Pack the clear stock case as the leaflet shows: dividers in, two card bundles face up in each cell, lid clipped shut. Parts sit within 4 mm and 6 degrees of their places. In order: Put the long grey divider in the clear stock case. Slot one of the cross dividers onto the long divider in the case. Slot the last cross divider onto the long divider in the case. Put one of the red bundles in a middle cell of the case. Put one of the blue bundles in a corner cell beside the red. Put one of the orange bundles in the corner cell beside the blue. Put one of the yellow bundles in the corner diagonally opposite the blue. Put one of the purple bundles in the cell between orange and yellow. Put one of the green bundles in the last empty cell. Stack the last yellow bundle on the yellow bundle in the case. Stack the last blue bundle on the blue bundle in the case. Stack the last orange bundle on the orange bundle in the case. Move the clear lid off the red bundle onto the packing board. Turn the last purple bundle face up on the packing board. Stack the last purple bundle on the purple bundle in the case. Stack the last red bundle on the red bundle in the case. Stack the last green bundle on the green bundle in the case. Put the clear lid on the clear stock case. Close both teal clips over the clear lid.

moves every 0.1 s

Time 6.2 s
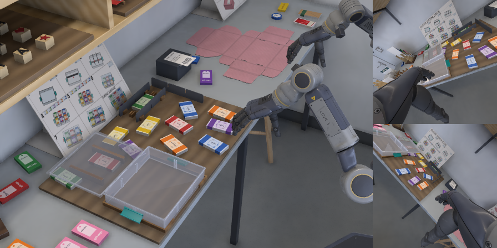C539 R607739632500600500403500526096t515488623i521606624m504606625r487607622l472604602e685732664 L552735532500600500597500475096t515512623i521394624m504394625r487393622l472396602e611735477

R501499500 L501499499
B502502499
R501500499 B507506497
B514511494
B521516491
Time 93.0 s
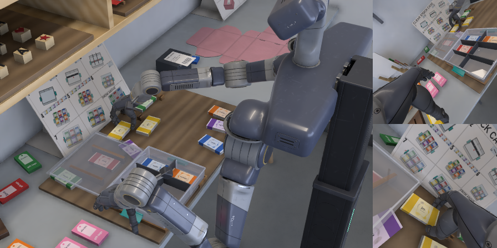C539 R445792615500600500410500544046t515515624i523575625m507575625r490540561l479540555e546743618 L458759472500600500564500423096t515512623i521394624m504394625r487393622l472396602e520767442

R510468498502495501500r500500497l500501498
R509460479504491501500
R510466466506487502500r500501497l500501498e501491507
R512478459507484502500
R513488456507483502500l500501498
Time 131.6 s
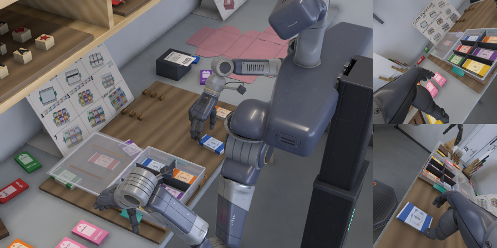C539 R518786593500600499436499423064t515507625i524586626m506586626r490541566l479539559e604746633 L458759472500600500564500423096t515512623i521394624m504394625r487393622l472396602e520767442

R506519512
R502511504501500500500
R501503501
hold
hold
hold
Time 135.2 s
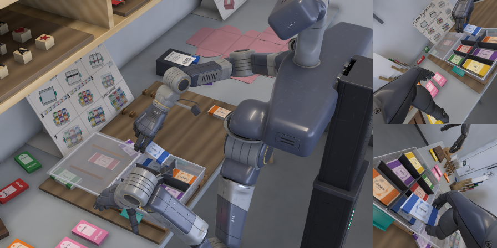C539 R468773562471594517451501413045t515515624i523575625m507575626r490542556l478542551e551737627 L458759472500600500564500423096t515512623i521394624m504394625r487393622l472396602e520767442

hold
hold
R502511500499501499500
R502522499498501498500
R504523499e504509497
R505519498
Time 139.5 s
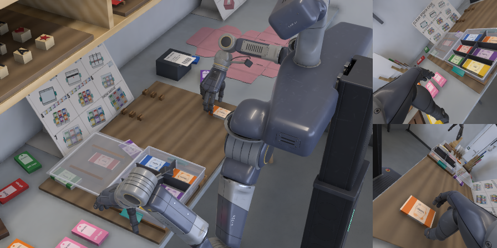C539 R528791640500600500445500417064t515507624i524586625m507586626r490540566l479539559e610740635 L458759472500600500564500423096t515512623i521394624m504394625r487393622l472396602e520767442

R501501500
hold
hold
hold
R500506499t500505500i500495500m500495500
R499512498
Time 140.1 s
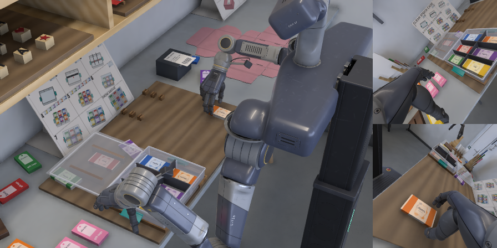C539 R528793640501600500445500417060t515509624i524584625m507584626r490540566l479539559e610741635 L458759472500600500564500423096t515512623i521394624m504394625r487393622l472396602e520767442

R500512498t500505500i500495500m500495500
R500507499t500505500i500495500m500495500
R501503500t500504500i500495500m500494500
Rt500504500i500495500m500494500
Rt500504500i500495500m500494500
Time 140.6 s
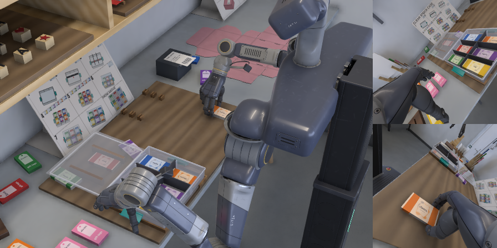C539 R528796640500600500445500416048t515514624i524577626m507577626r490540566l479539559e609743634 L458759472500600500564500423096t515512623i521394624m504394625r487393622l472396602e520767442

Rt500502500i500499500m500499499
Rt500507500i500498500m500498499r500500499l500500499
Rt501512498i500497499m500496498r500500497l501500497
Ri499495499
Rt501513498i499493499m499493498r500500497
Rt501512499r500500497l501500498
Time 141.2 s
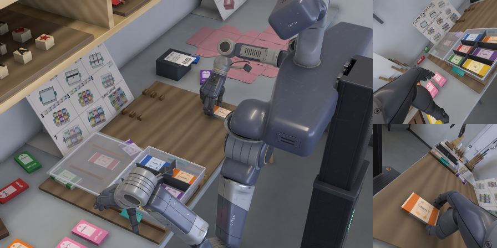C539 R528796640501600500445500416046t515516624i523577625m506576625r490540563l479539556e609743634 L458759472500600500564500423096t515512623i521394624m504394625r487393622l472396602e520767442

Rl500500498
R500500499m500493499r500500497l500500498
Rr500500497l500500498
hold
Rt500512498m500494499r500501497l500501498
R501500499
hold
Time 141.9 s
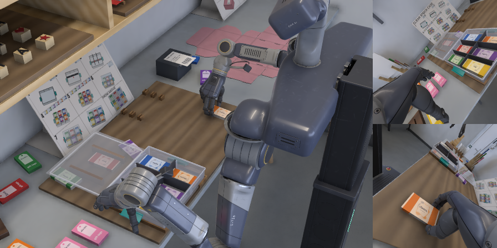C539 R528796640501600500445501417046t515515624i523576625m506576625r490541557l479540552e609743634 L458759472500600500564500423096t515512623i521394624m504394625r487393622l472396602e520767442

R500495496500500501500
R498486491r499501499l500501499
R493480480501499502500e503495502
R487479465502499503500e502498500
R484482455503499504500t501513498r500502499l500501500e500503498
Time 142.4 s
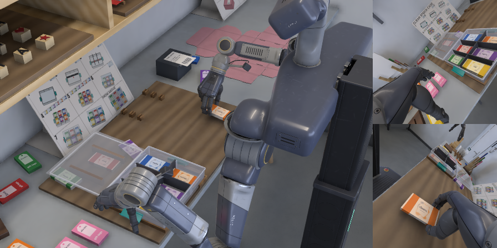C539 R525789631497600502446500416046t515515624i523576625m506576626r490541556l478541551e610742634 L458759472500600500564500423096t515512623i521394624m504394625r487393622l472396602e520767442

R482485452503499505500e496505498
R482487451502499505500e492505499
R482487451502499505500e488505500
R482488451503499505500e484504502
R482488451503499505500e479503503
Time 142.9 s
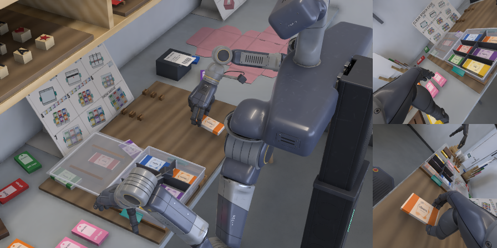C539 R514781604489599508447501415045t515515624i523576625m506576626r490543556l478542551e605744634 L458759472500600500564500423096t515512623i521394624m504394625r487393622l472396602e520767442

R483488452503499505500e475502503
R483488452502499505500e470501502
R482488451502499505500e465501502
R482488451503499506500e460500500
R482488452503499506500
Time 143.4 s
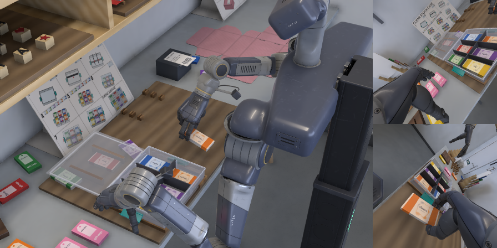C539 R503775578480597513449501414045t515515624i523576625m506576626r490543556l478542551e587744635 L458759472500600500564500423096t515512623i521394624m504394625r487393622l472396602e520767442

R483489452503499505500
R483491452503499505500
R483493452502499505500
R486498460502499505500
R491505473
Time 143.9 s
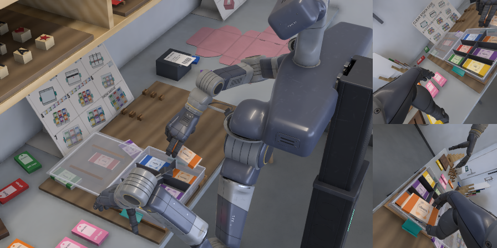C539 R493771553471594518450501413045t515515624i523576625m506576626r490543556l478542551e561744628 L458759472500600500564500423096t515512623i521394624m504394625r487393622l472396602e520767442

R496507485500500502500e489502492
R499504495
hold
hold
hold
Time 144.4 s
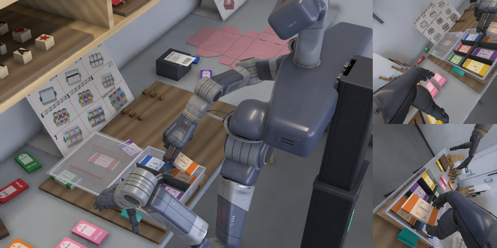C539 R491773549470594518450501413045t515515624i523576625m506576626r490543556l478542551e558745626 L458759472500600500564500423096t515512623i521394624m504394625r487393622l472396602e520767442

hold
Rt500512498i500494499
hold
R502499501
hold
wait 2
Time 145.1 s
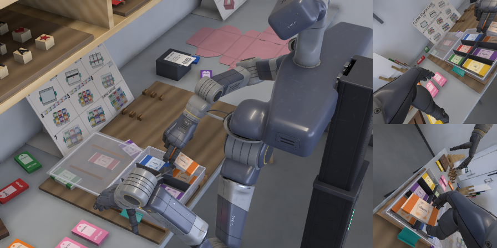C539 R491773549470594518450500413046t514515624i524576625m506576626r490543556l478542551e558745626 L458759472500600500564500423096t515512623i521394624m504394625r487393622l472396602e520767442

R502511500499500498500
R503522499498501497500
R504524498498501498500
R505519498
R504511499
